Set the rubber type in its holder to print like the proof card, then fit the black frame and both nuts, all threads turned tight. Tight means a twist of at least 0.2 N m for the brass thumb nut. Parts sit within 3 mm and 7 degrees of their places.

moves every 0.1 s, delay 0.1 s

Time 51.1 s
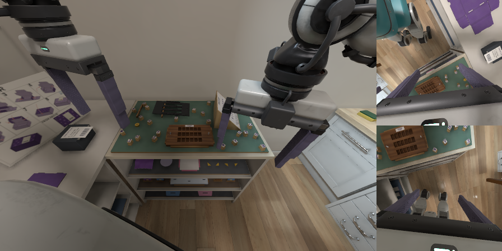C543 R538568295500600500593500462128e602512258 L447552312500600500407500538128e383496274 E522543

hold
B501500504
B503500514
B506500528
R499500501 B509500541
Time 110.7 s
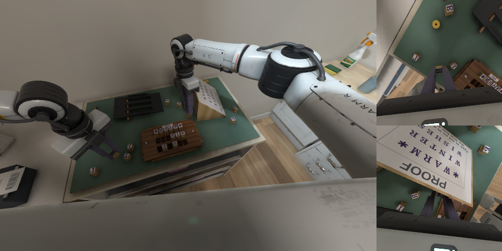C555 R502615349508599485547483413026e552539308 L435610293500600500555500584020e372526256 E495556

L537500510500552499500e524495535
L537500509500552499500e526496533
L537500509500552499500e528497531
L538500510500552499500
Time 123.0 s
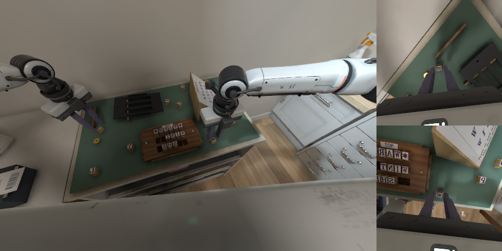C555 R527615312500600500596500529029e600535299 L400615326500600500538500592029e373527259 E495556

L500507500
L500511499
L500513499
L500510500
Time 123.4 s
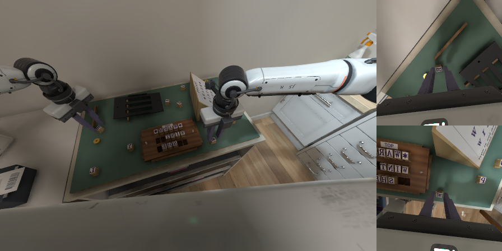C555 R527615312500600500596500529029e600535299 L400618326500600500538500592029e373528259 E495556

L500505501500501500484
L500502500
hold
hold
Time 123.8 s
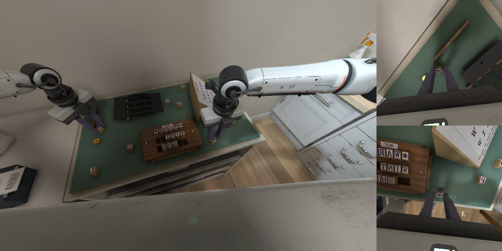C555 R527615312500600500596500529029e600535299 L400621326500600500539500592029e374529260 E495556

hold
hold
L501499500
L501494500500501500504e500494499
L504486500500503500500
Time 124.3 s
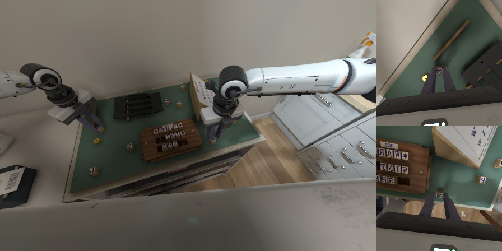C555 R527615312500600500596500529029e600535299 L400621326500600500539500592020e374529260 E495556

L514478498500512501500
L525474495500523501500
L537482494500535500500
L546493492500544500500
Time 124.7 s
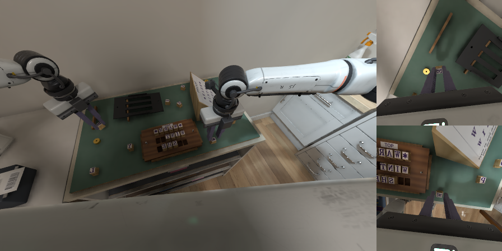C555 R527615312500600500596500529029e600535299 L408611325499600501561500579020e374525260 E495556

L550499490499548500500e511495517
L552500491499549499500e515494521
L552500491500549499500
L551500491500549499500
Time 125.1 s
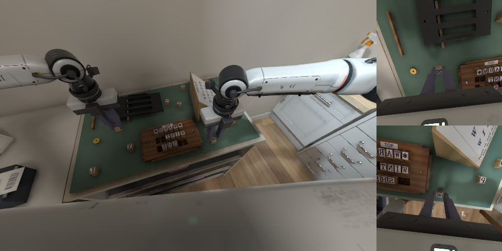C555 R527615312500600500596500529029e600535299 L430610321499600500598501517020e379523267 E495556

L551500491500549499500
L551501490500549500500
L552500491500548500500e529498527
L551500491500548499500e533496526
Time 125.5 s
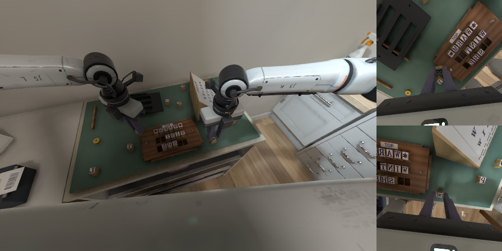C555 R527615312500600500596500529029e600535299 L453610317499600500584501445020e389523278 E495556

L546501492500544499500e531498522
L539502493500538500500e527503518
L526503495500525499500
L513505497500513499500
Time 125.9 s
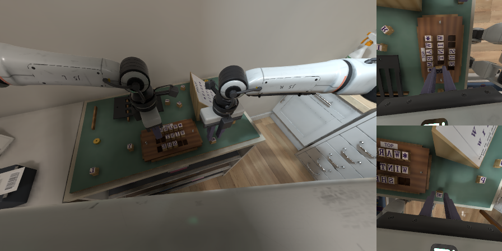C555 R527615312500600500596500529029e600535299 L472611313499600500536500407020e403522289 E495556

L505503499
L501501500500501500500
hold
hold
hold
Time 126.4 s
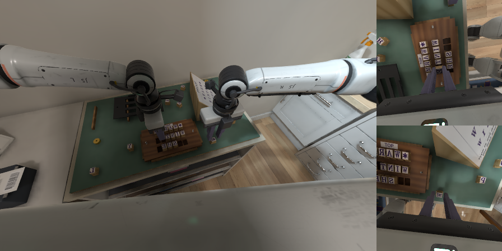C555 R527615312500600500596500529029e600535299 L474612313500600500529500404020e405524290 E495556

R501504498 L500505501
R502508497 L500510501
R501511499 L500515500
R500512500 L500516500
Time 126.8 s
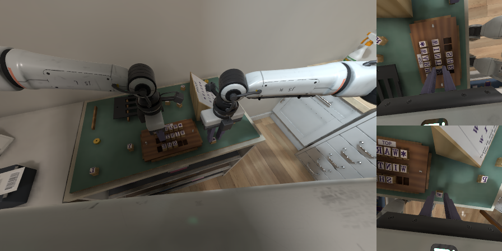C555 R528617312500600500596500529029e601536299 L474615313500600500529500404020e406525291 E495556

R500509500 L500513500
R500506500500499500484 L500508500500500500510
L500503500500500500509
hold
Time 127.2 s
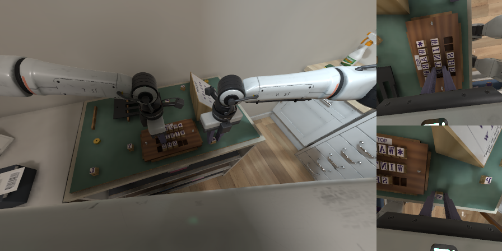C555 R528621312500600500595500530029e600538299 L474620313500600500529500404020e406528291 E495556

hold
hold
hold
R500499500 L500499500
R500497500500501500500 L500494500
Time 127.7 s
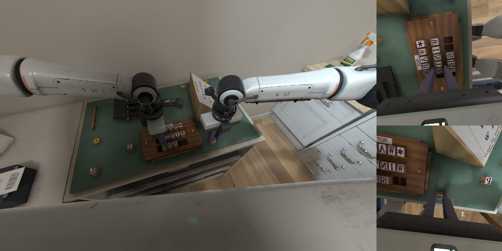C555 R528621312500600500595500530020e600538299 L474620313500600500529500404029e406528291 E495556

R499493500500502500504 L500486501
R497485500500505500500 L500475503500498500500
R494478499500509500500 L499470507500495500500
R488479499500517500500 L500477522501486500500
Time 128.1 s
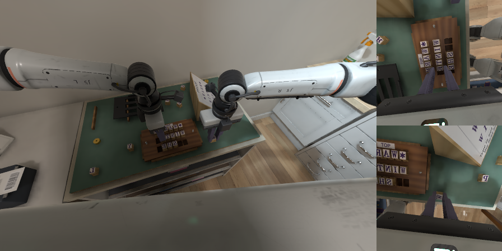C555 R527616312500600500597500524020e600537299 L474612314500600500531500405029e405525290 E495556

R483485499500525500500 L500489539501476500500e511495505
R479492500500531500500 L500497554501467499500e519499509
R477497499500535500500 L500500564502460499500
R476500498500536501500 L500501568503458499500
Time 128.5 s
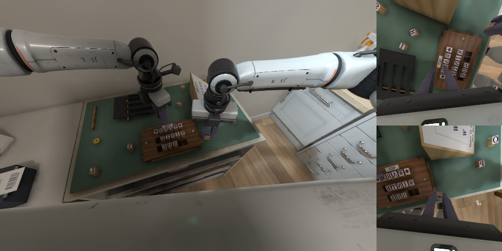C555 R519610311500600500599500484020e594534302 L474607333500600502567501425029e410522292 E495556

R476500499500536501500 L500502567503458498500
R477500499500535500500e478499508 L500508560503462498500
R478501498500534500500 L500514552503468499500e541519509
R478500499500534501500 L500517536503478499500e534514507
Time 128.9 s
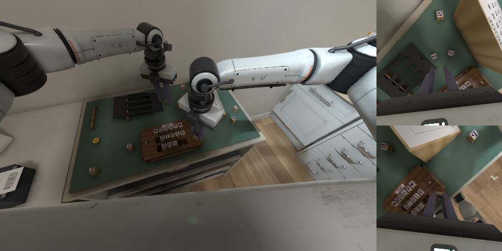C555 R509609310501600500577500436020e584533306 L474608360501600504597500476029e426527298 E495556

R478500499500534501500e480505504 L500515521503487500500e520511503
R481502498500529500500 L500512509502495500500
R485503499501523500500 L500505504501499500500
R491503500501515501500
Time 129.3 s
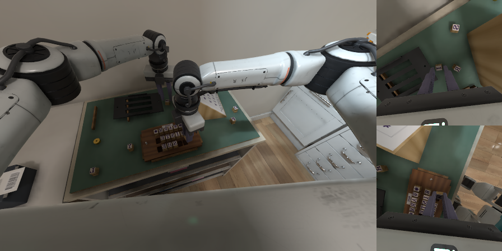C555 R500611310500600500539500408020e575536308 L474615368501600506600500493029e437534300 E495556

R495504500500507501500
hold
hold
R500500500500500499500
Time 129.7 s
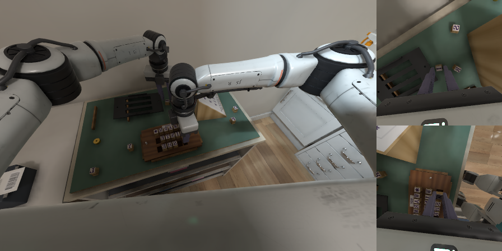C555 R498612310499600500530500405020e573537308 L474615368500600507600500493029e437534300 E495556

hold
hold
R501505499 L500503500
R501510499 L499507500500499500500
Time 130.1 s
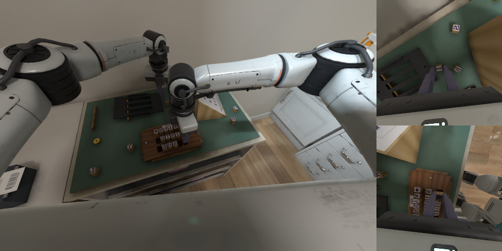C555 R498612310500600500530500404020e572537308 L474615368500600507600500493029e437534300 E495556

R500515500 L499512500
R500516500 L500513501
R500513500 L501510501
R500508500500500501510 L501506501500500500484
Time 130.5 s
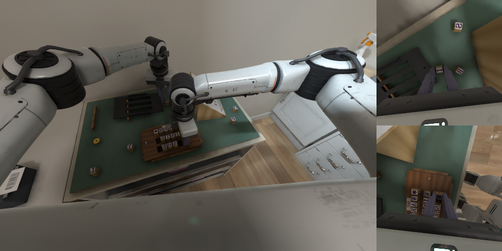C555 R498619310500600500530500404020e572540308 L473620369500600507600500494029e437537300 E495556

R500503500500500500509 L500502500
hold
hold
R500499500 L500499500
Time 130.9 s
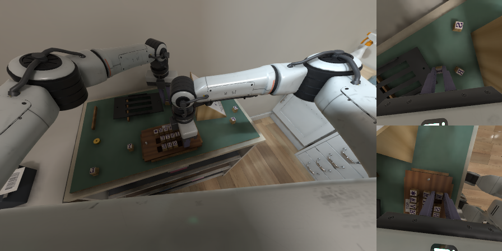C555 R498620310500600500530500404029e572541308 L473621369500600507600500494020e438538300 E495556

R501493500 L501494499500501500500
R504484502 L501487496500503500504
R516471507 L505478485500508500500
R531463514 L509474472499516500500
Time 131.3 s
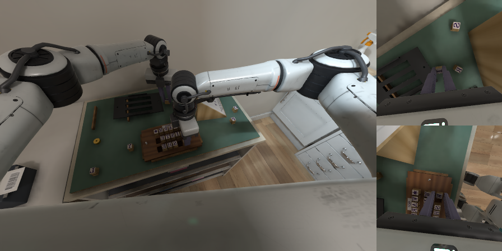C555 R500615310500600500530500405029e573539308 L474617367500600507600500490020e436536300 E495556

R547469520 L514480457499525500500
R559481526 L518491445499531500500
R565491529 L519498439498535500500
R565497529 L520500437498536500500
